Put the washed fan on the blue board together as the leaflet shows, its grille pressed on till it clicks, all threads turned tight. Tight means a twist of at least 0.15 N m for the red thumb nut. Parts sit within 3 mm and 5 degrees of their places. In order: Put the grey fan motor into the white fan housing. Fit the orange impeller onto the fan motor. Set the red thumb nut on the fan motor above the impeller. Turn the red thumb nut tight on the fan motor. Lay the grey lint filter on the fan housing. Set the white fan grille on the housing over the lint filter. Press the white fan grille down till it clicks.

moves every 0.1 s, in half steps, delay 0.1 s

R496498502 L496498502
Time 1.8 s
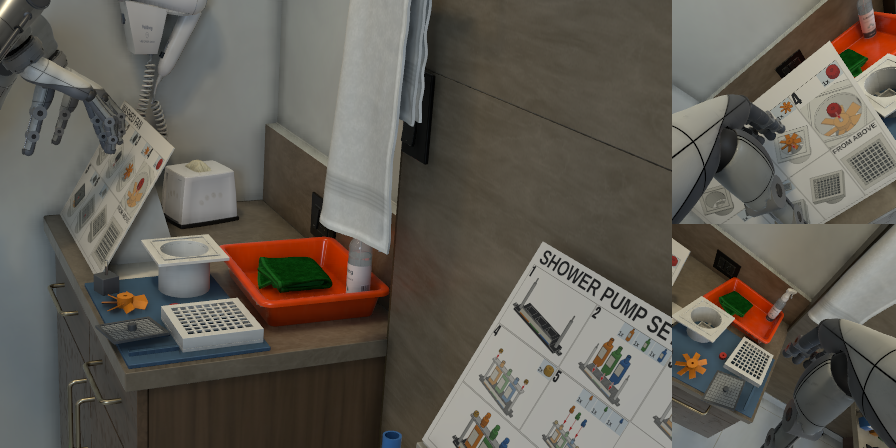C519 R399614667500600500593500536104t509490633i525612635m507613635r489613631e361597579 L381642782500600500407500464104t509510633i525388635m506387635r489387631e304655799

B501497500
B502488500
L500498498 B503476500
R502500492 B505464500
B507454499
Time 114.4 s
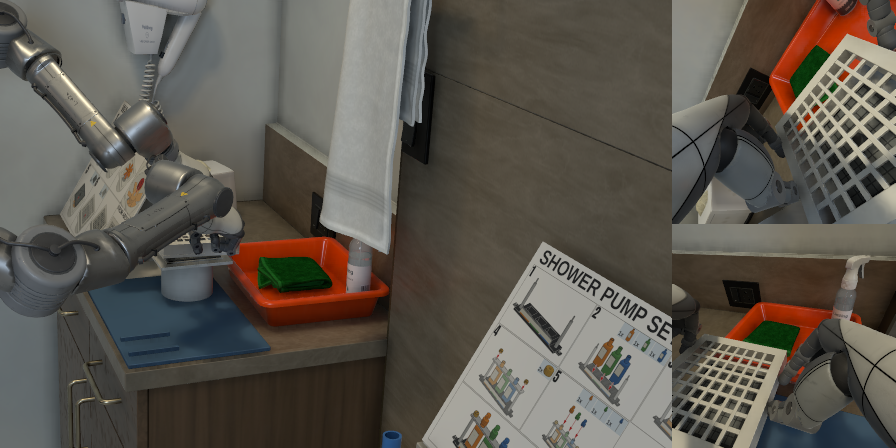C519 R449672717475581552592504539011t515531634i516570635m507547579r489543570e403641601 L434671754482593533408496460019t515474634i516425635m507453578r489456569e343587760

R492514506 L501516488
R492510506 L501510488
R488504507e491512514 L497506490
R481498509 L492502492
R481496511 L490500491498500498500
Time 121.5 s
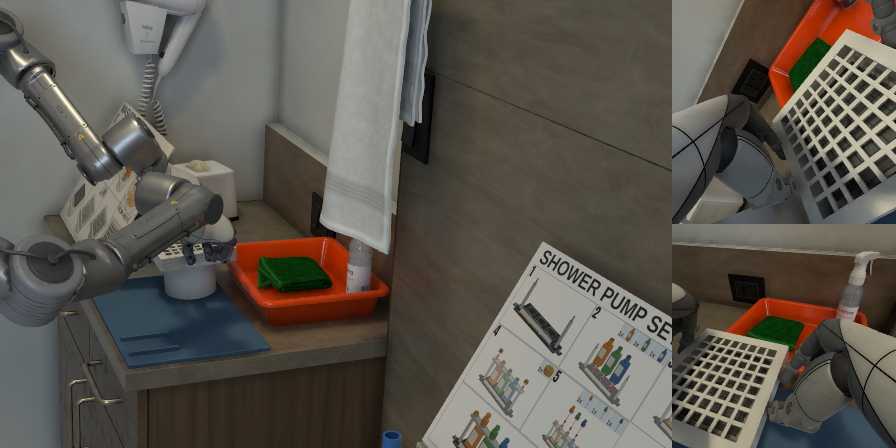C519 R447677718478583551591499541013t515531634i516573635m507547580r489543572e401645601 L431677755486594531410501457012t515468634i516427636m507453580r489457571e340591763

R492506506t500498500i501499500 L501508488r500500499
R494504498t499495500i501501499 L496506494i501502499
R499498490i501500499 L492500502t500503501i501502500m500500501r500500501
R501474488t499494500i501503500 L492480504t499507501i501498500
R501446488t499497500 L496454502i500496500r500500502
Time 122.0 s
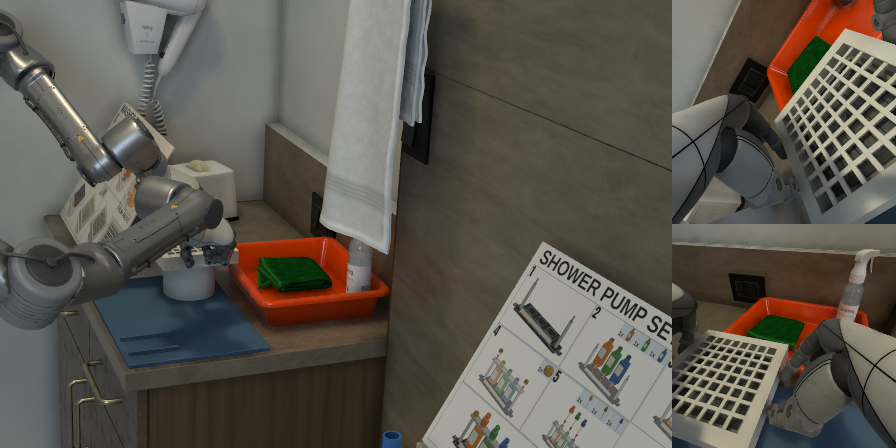C519 R447678717478583551591499541017t515527634i517574635m507547580r489543572e401645600 L431678756486594531409501458013t515470634i517428635m507453579r489457570e339592763

R495424478t499495500i499506500e513474489 L494432492t499505500r500500501e496460500
R492416461t499493500i499507500e514476473 L489422483t500500499i499500500e494452498
R486428437t498491500i499510500 L484424463t500502500i500498500e496452494
R483446419t498489500i500511500 L479434447t499505500i500495500
R481454409t498489500i500511500 L476440437t498509500i500491500
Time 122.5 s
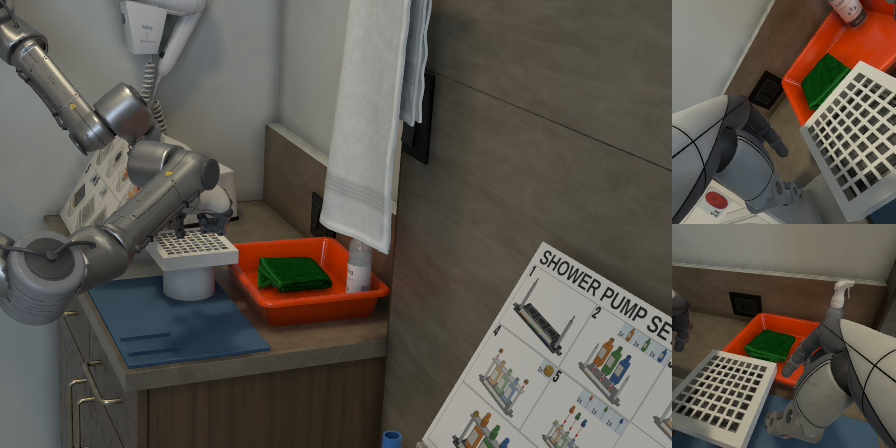C519 R445660707478583552591498541032t513518634i516584635m507547580r489543572e405640592 L428660751487594531409501459021t514475634i516423635m507453580r489457571e336581764

R481456409 L474444432t498511500i500489500
R479458411 L474448434t498511500i500489500
R481458417e498494430 L473452438t498510500i500491500
R484468431 L479462451i500494500
R489476449 L486470465
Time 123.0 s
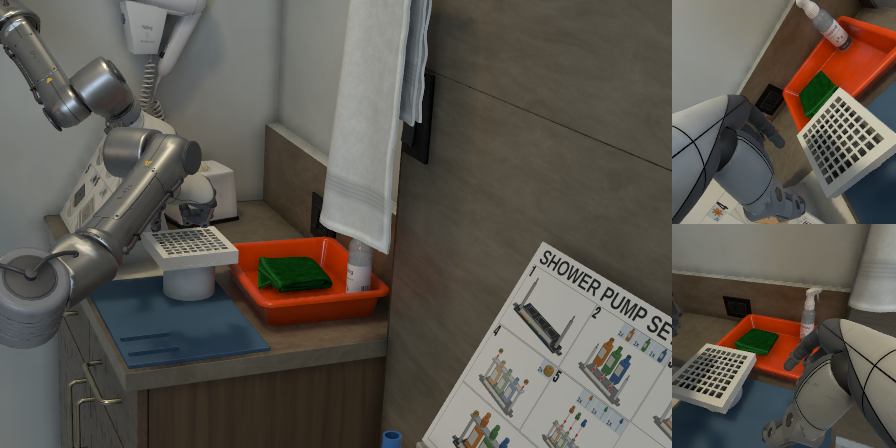C519 R440648683478583552591498541046t512508634i516593635m507547580r489543572e406638567 L421646733487594532409501459045t512491634i516407636m507453580r489457571e336571761

R491488473 L491484481
R496496492
hold
hold
hold
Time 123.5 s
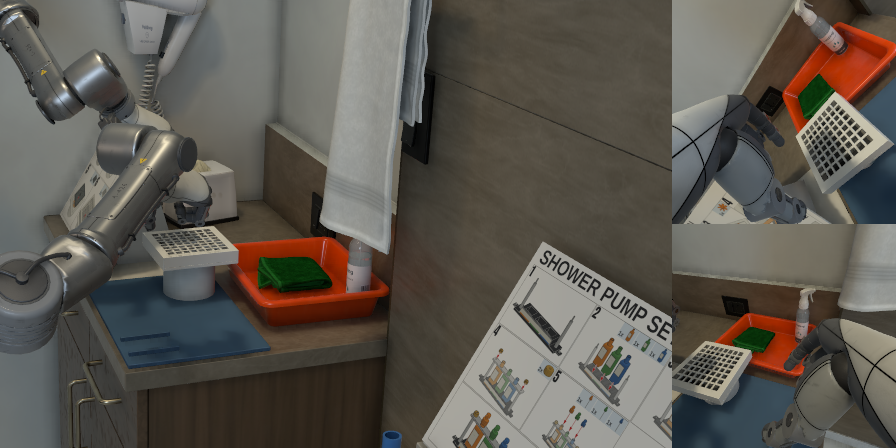C519 R439647680478583552591499541046t512508634i516593635m507547580r489543572e406637564 L420644731487594531409501459047t512492634i516406635m507453580r489457571e337570760

hold
hold
hold
hold
hold
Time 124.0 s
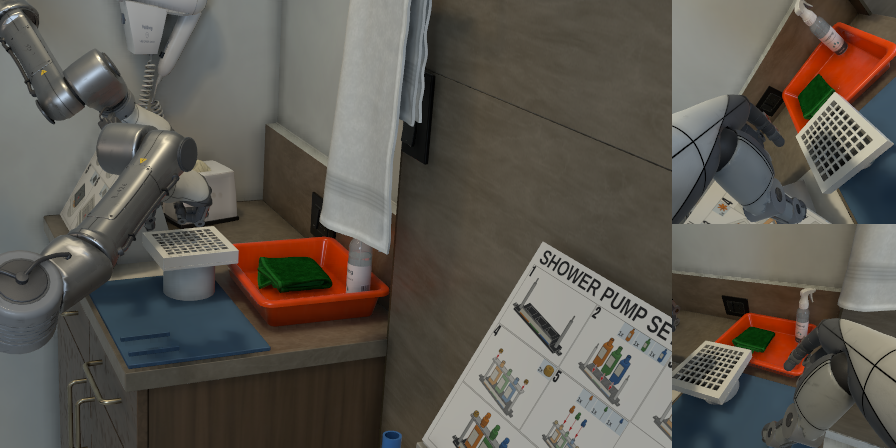C519 R439646680478583552591499541046t512508634i516593635m507547580r489543572e406637564 L420644731487594531409501459047t512492634i516406635m507453580r489457571e337570760

hold
hold
hold
hold
hold
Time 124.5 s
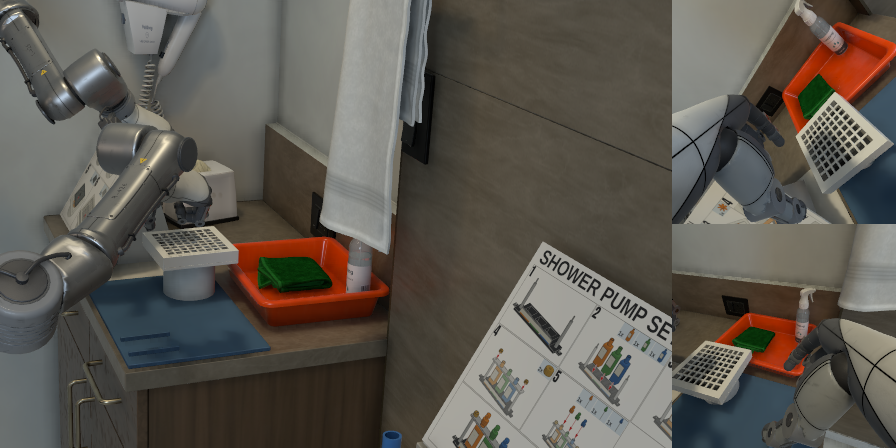C519 R439646680478583552591499541046t512508634i516593635m507547580r489543572e406637564 L420644731487594531409501459047t512492634i516406635m507453580r489457571e337570760

done
